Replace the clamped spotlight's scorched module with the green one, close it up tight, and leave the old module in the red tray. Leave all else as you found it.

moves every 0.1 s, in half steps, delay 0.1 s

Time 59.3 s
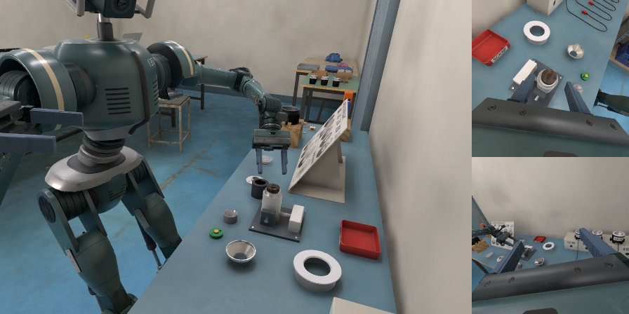C524 R441538358599508514515496401110e371603375 L530601455503570429400500496060e507556566

L501516484500500500490
L504526474e516512477
L503532468e518518472
L502528471
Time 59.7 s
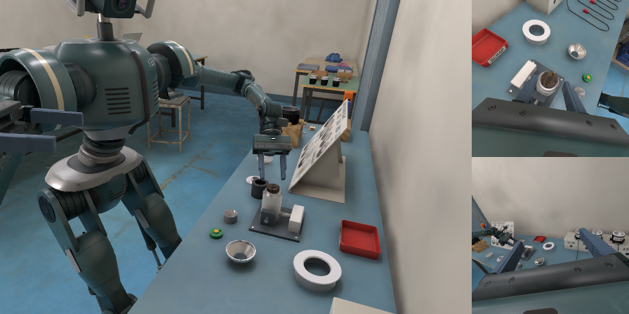C524 R441538358599508514515496401110e371603375 L531605450503570429400500496050e510559561

L500522480
L502512490
hold
L500500500
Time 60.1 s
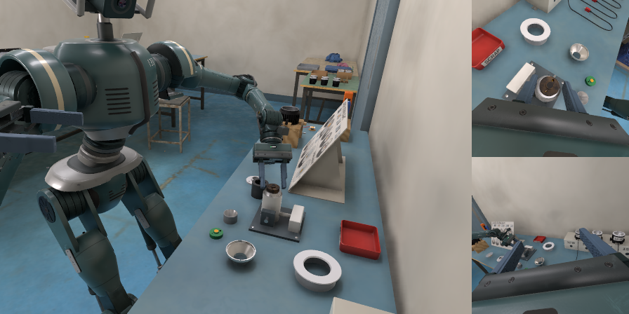C524 R441538358599508514515496401110e371603375 L531608447503570429400500496050e511562559

L498498501500500500483
hold
L500500500
hold
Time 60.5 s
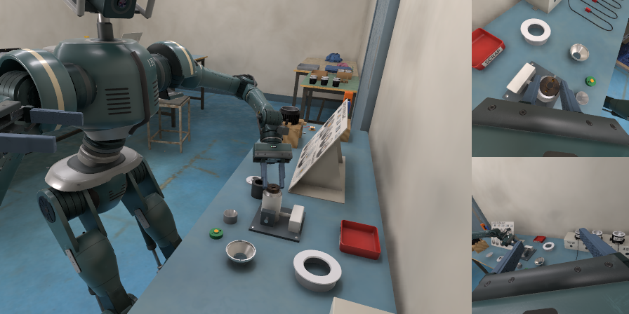C524 R441538358599508514515496401110e371603375 L531608447503570429400500496037e511562559

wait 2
L500490500
L504478498500498500500
L524476491500490500500
L551484481500482500500
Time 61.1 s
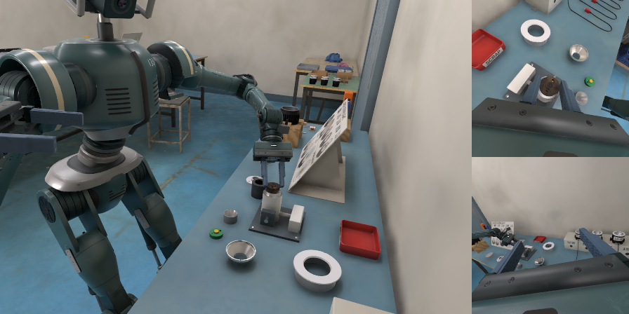C524 R441538358599508514515496401110e371603375 L532605447504570429400500495037e512561558

L579494471500472500500
L600498463500462500500
L612504460500456500500
L615508459499456498500
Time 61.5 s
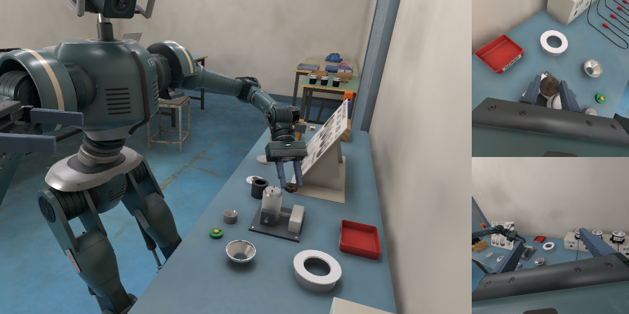C524 R441538358599508514515496401110e371603375 L546604441516570431403500477037e515564551

L615510459501456497500
L614514461501456497500e524514417
L612520462499456498500
L609530464499456498500
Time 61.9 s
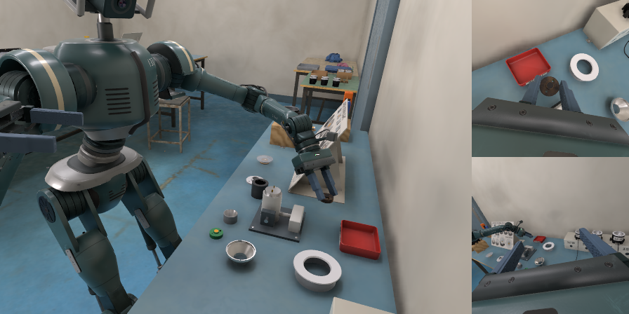C524 R441538358599508514515496401110e371603375 L573607431540570441417500444037e521569530

L594546470502462499500
L575556477502470499500
L546554486499480498500
L522540495499490498500
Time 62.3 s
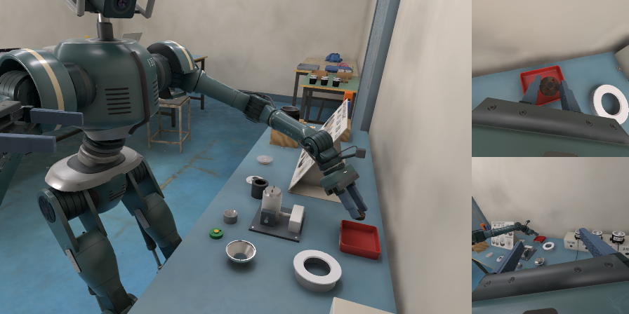C524 R441538358599508514515496401110e371603375 L591616425553570452433500426037e521573513

L506522499
hold
hold
hold
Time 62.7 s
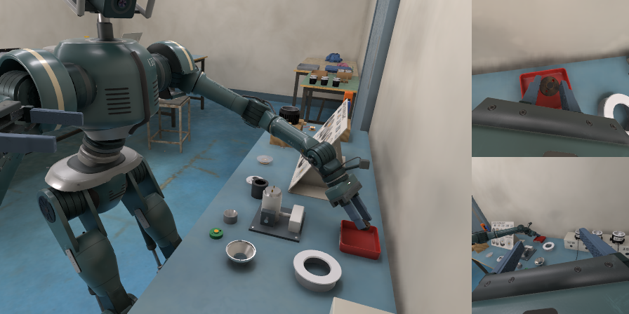C524 R441538358599508514515496401110e371603375 L592620424554570454435500424037e520574512

L500514500
L498532501
L497550499
L499558498
L500550500
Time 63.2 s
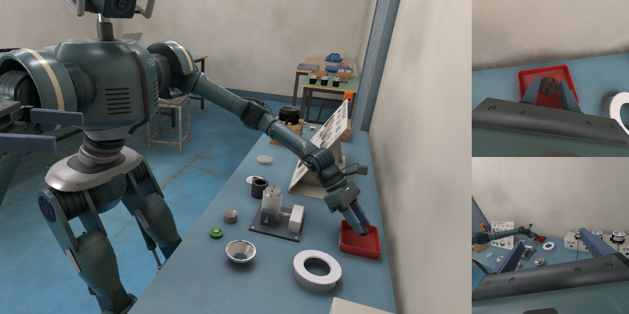C524 R441538358599508514515496401110e371603375 L592628424554570454435500424037e519577509

L498532501
L498514501
hold
L500504500
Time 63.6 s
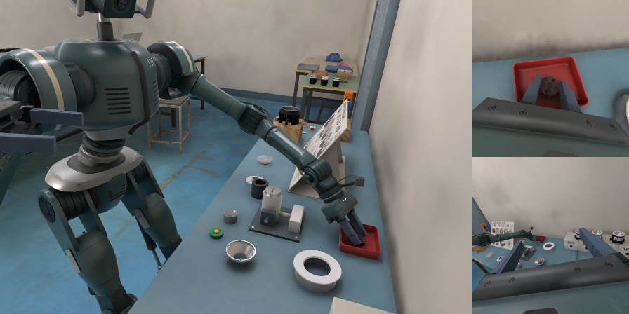C524 R441538358599508514515496401110e371603375 L592633424554570453435500424037e518579508

hold
L500500500500500500500
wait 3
L500500500500500500510
L500500500500500500509
hold
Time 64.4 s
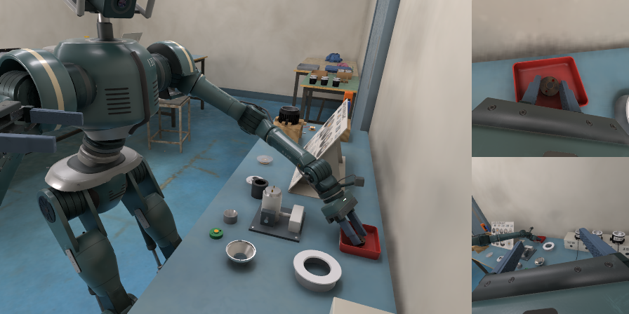C524 R441538358599508514515496401110e371603375 L592633424554570453435500424042e518579508

hold
hold
L500490500
L497476499503500501500
L475464498505500506500
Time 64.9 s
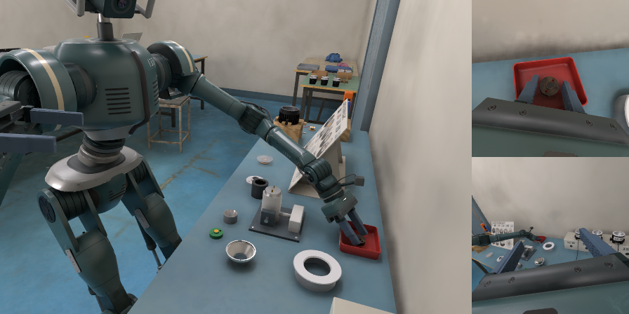C524 R441538358599508514515496401110e371603375 L592632424554570453435500424046e518578509

L443458500508498512514
L411462503510496517500
L392468503512496521500
L377476501515496524500
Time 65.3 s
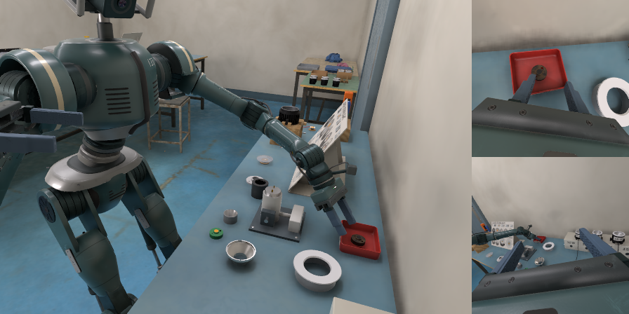C524 R441538358599508514515496401110e371603375 L576623425547578460437498423060e519576516

L373482501516494526500
L374486503517494527500
L374488503517494527500
L373488501516494526500
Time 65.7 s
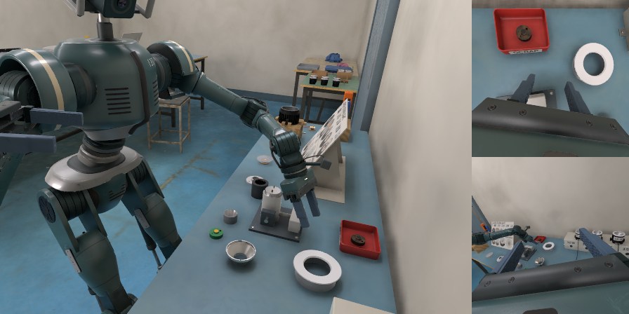C524 R441538358599508514515496401110e371603375 L553620426535589470440497420060e520576517

L369488502518494525500
L370492504518494525500
L371494502519494527500e495506460
L369500502519494527500
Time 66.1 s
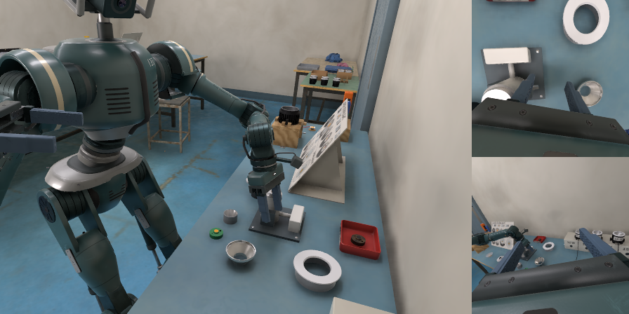C524 R441538358599508514515496401110e371603375 L526617427521596482444497417060e519577512

L371504502518494525500
L376518504517496523500e486510456
L390530504516496521500e487508462
L425536504513496514500
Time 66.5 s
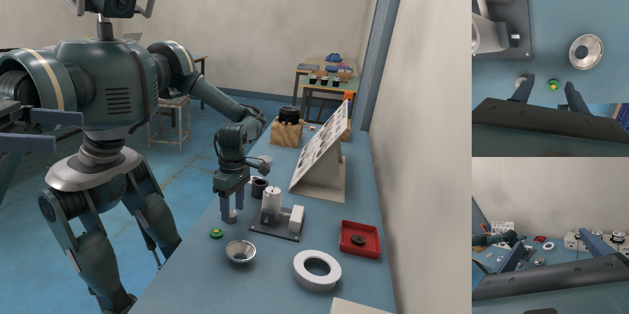C524 R441538358599508514515496401110e371603375 L498620428504600497448499415060e516580501

L459538501
L487524500
L496510500501500502500
hold
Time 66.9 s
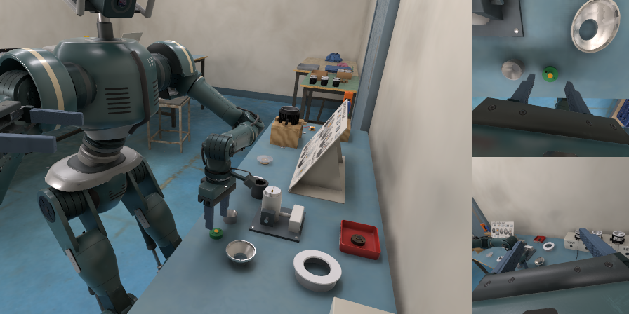C524 R441538358599508514515496401110e371603375 L492625428501600500449500414060e514582500

hold
L503510501
L501522502500500500491
L501536502
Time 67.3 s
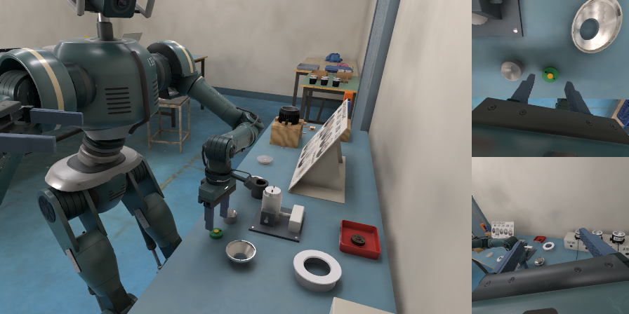C524 R441538358599508514515496401110e371603375 L492628429500600501449501414059e513583500

L501544502
L501540502
L500528500
L500516500
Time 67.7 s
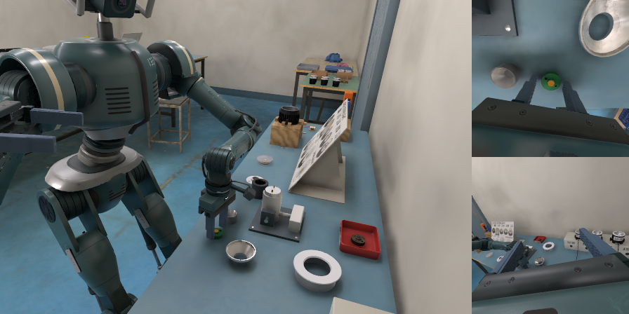C524 R441538358599508514515496401110e371603375 L493635429500600501449501414051e512586501

hold
hold
L500498500500500500482
hold
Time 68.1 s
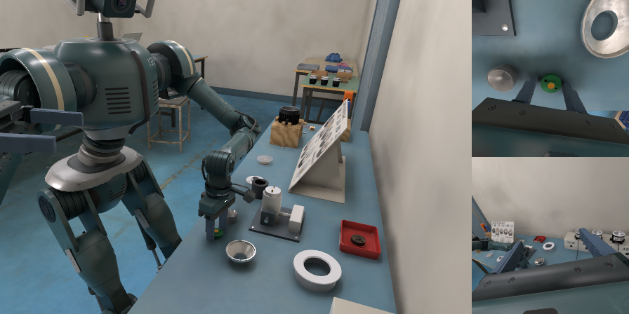C524 R441538358599508514515496401110e371603375 L493636429500600500449500414050e512586501

hold
hold
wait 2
L500484500
L502466499500504500500
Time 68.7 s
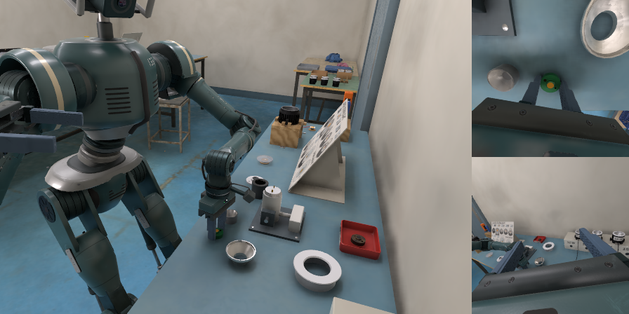C524 R441538358599508514515496401110e371603375 L493636429500600500449500414037e512586501

L511436504498516501500
L522414510498532501500
L541408519500560500500
L558418526500584500500
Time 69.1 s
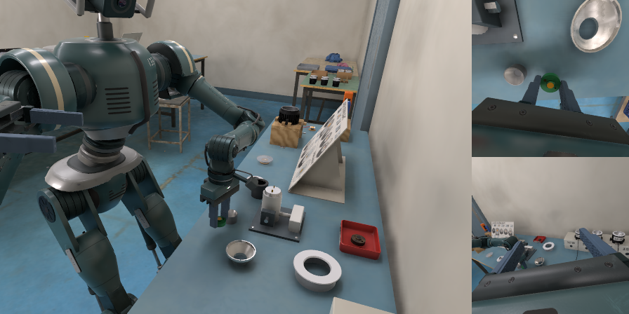C524 R441538358599508514515496401110e371603375 L495624430500600499439500421037e516580502

L567434531500598500500
L568454533500602500500
L570468532500604500500
L570474534500606500500
